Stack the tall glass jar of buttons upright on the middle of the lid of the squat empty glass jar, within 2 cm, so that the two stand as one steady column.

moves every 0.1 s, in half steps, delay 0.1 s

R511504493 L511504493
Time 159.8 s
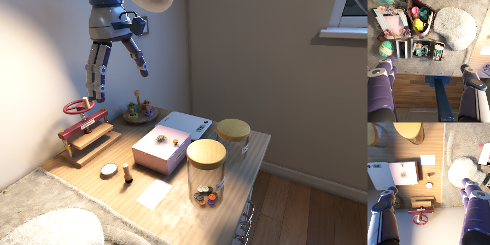C532 R466540361498600501450500414126t500425646i512574647m488574647e541481317 L409540264498600501551500586126t500575645i512426647m488426647e484481220

R520510496494506498500
R534518501487516496500
R552532509477528494500
R570544517466542493500
R587554523457552490500
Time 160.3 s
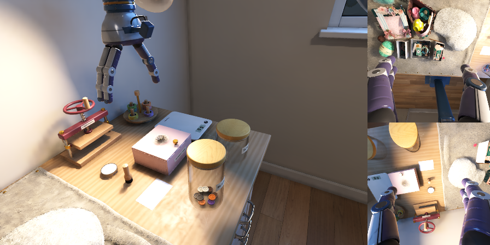C532 R473544363500599488436491424126t500425646i512574647m488574647e544481321 L409540263499600501551500586126t500575645i512426647m488426647e485481220

R595558525451556488500
R597560526450560486500
R596560523450562486500
R594562521447562487500
R592562520449560487500 L513504494
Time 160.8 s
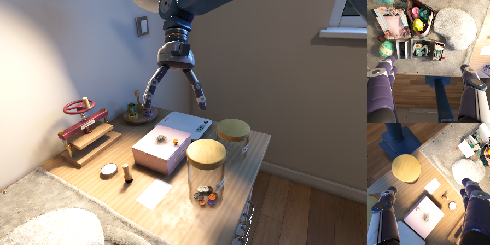C532 R496560368491584446406476478126t500425646i512574647m488574647e560486342 L409540264499600501551500586126t500575645i512426647m488426647e485481220

R589562519449560487500
R586562514447560489500
R579560509451554490500
R568554506456548492500
R552542502466538493500
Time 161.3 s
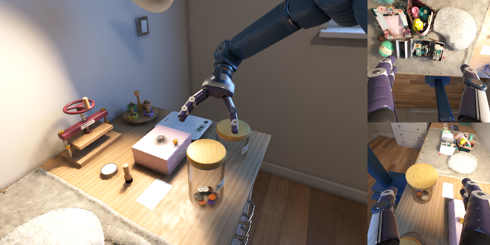C532 R516577372462553424408490538126t500425646i512574647m488574647e584502360 L410540264499600501551500586126t500575645i512426647m488426647e485481220

R540528499477526494500
R527512496487516496500
R514502496
hold
hold
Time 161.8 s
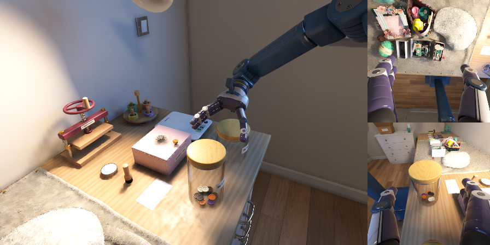C532 R522583373450542424416500555126t500425646i512574647m488574647e596510364 L410540264499600501551500586126t500575645i512426647m488426647e485481220

hold
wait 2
R510492495
hold
hold
R510496495
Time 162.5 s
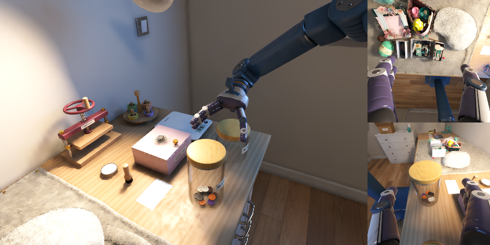C532 R522583372450542424416500555126t500425646i512574647m488574647e596510363 L409540264499600501551500586126t500575645i512426647m488426647e485481220

R507504485
R502514473503502499500
R495524458
R489532450503500497500
R485538449503500497500
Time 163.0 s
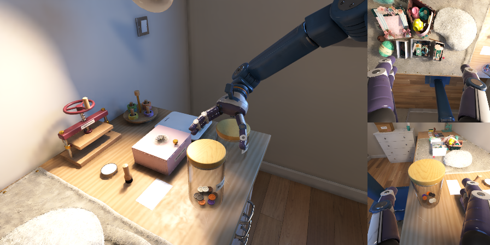C532 R520587367450543425416499555126t500425646i512574647m488574647e597510363 L409540264499600501551500586126t500575645i512426647m488426647e485481220

R484538453
R485536457503502499500
R485532461
R490522472
R496512482
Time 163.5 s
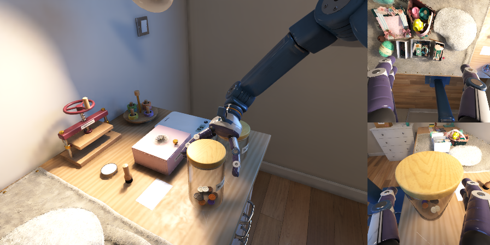C532 R514598355451545425416499554126t500425646i512574647m488574647e588509363 L409540264498600501551500586126t500575645i512426647m488426647e485481220

R501504490
hold
hold
hold
hold
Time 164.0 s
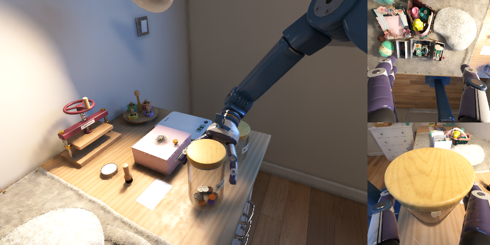C532 R512600353451545425416499555126t500425646i512574647m488574647e585510363 L409540264499600501551500586126t500575645i512426647m488426647e485481220

Rt500505500i500495500m500495500
hold
Rt500504500i500496500m500496500
Rt500504500i500496500m500496500
Ri500496500m500496500
Rt500503500i500496500m500496500
Rt500503500i500496500m500496500
Ri500496500m500496500
